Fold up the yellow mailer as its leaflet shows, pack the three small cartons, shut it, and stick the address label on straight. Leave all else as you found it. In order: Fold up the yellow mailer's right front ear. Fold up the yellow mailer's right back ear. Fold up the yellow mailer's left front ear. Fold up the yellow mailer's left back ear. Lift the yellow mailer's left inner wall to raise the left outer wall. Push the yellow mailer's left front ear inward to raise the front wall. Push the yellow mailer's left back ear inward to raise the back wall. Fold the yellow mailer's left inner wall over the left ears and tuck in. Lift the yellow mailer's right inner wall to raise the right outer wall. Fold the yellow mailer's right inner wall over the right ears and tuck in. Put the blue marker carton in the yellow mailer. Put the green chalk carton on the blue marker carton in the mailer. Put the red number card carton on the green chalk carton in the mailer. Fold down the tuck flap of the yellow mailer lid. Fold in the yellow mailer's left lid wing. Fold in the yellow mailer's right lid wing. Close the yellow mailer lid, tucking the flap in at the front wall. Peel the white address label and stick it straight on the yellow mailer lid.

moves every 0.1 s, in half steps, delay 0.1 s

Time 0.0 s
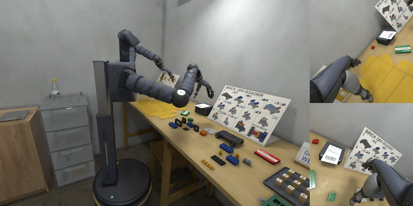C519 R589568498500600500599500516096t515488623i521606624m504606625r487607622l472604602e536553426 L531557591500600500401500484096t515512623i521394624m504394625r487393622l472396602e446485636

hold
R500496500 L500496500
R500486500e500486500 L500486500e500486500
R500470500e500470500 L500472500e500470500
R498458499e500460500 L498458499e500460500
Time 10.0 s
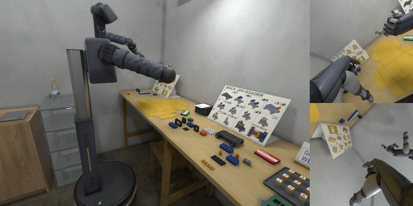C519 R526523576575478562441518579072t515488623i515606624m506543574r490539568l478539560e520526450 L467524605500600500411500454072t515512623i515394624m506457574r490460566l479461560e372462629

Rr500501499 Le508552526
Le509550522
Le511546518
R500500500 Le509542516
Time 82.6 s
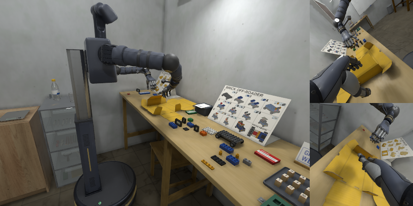C519 R528585531500600500457500590000t564596580i523581605m505585612r487579606l468569591e521509439 L491580597507599487452515586073t515497625i521410626m504409626r488409622l472408608e401542630

Rt506447533i496515518m500476488r501480491l501493497
Rt478420542i494518516m501464473r502467475l506478488
Rt443414528i494514507m501471471r503469466l509473477
Rt451442512r502482472l513480476
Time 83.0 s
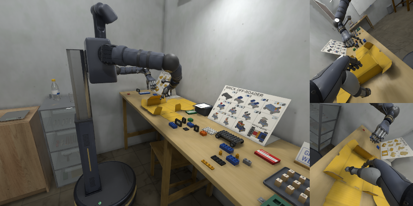C519 R528585531500600500457500590029t562533619i518600624m505553592r488551589l468551583e521509439 L491580597507599487452515586073t515497625i521410626m504409626r488409622l472408608e401542630

Rt467470499i498504499l507494484
Rt489489497m500498494r501499494l502498491
Rt493496499l499500497
Rl501500497
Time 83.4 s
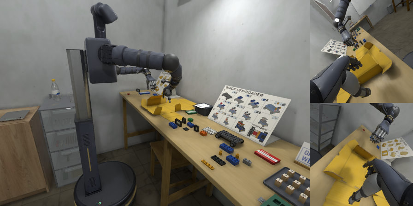C519 R528585531500600500457500590071t518489623i515605624m506544576r490540567l478539562e521509439 L491580597507599487452515586073t515497625i521410626m504409626r488409622l472408608e401542630

hold
Rt499505501i500489502l501500499 L505500491501498503500
R498502499t500513501 L525502458509496505500
R498504499t500514501i500491501 L546506427514494509500
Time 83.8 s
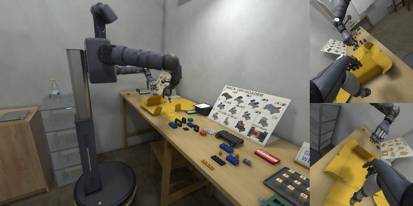C519 R528585531500600500457500590067t515490623i515599625m506544574r490540566l479539560e521509439 L492580595506599488451513586073t515497625i521410626m504409626r488409622l472408608e402542629

R498504499501500503500i500495500e500498500 L553510412516494510500
R499504497t501500500i500496501e501496503 L551518418515494507500
R498504499502502501500t501509501i501482501m501500498r500500498l500500498e500502500 L536534438
R496504501t500501499i500498500m501500500r499500500l500500499e500504500 L521552463502498501500
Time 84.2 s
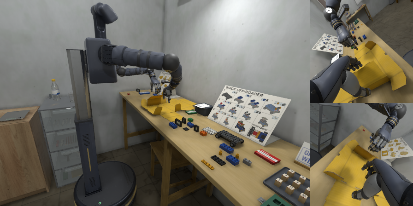C519 R528586531499600501458499591052t515501625i515591626m506544574r490540566l479539560e522509439 L503583578500600499447501585073t515497625i521410626m504409626r488409622l472408608e416545624

R493502502t500510500i500492500m500500499r500500499 L507564485
R495502503502500501500t500521498i501482498m500500497r500500497l500500498 L498564499
R497504501t500495499i500504499m500500501r500500501l500500501 L489542513
R498506499t500490499i500512499 L482516521
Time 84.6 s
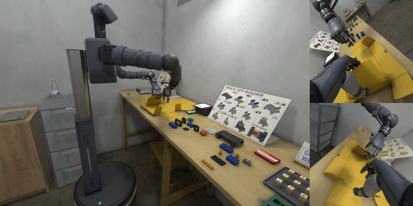C519 R527587531499600502458497591026t515518625i516573626m506544572r490540564l479539558e521510439 L504596575500600499446501584073t515497625i521410626m504409626r488409622l472408608e419550620

R496504499502502501500r500500502 L472502526500502500500
R496504501 L462500525500504500500
R493504508 L455500527500506500500
R489508515 L451502526500506500500
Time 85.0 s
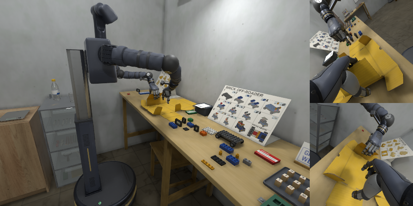C519 R526588531498600503459497591049t515503625i515590625m506544575r490540566l478539560e521511439 L498597581500600499448501585073t515497625i521410626m504409626r488409622l472407608e413550622

R486510516 L456500525500504500500
R486510516 L464500519500504500500e467486516
R486510516 L482500511
R488510517 L495500503
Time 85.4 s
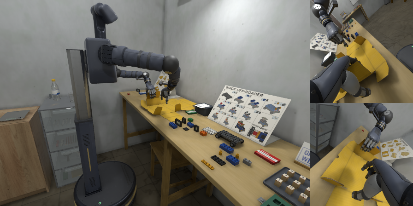C519 R523590535498600503459497591049t515503625i515590625m506544575r490540566l478539560e522511441 L489597586500600499451501587073t515497625i521410626m504409626r488409622l472407608e404547626

R488510517 L500500500
R488508517
R488508517
R485508518
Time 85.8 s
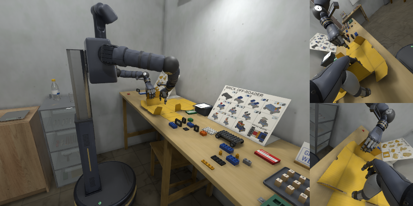C519 R521592539498600503459497591049t515503625i515590625m506544575r490540566l478539560e522513445 L489597586500600499451501587073t515497625i521410626m504409626r488409622l472407608e403547626

R486510516
R489508515
R493506508
R497502503
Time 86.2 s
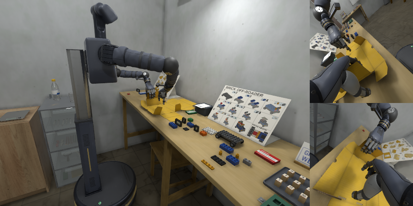C519 R518594542498600503459497591049t515503625i515590625m506544575r490540566l478539560e523514448 L489597586500600499451501587073t515497625i521410626m504409626r488409622l472407608e403547626

Re501494503
hold
hold
hold
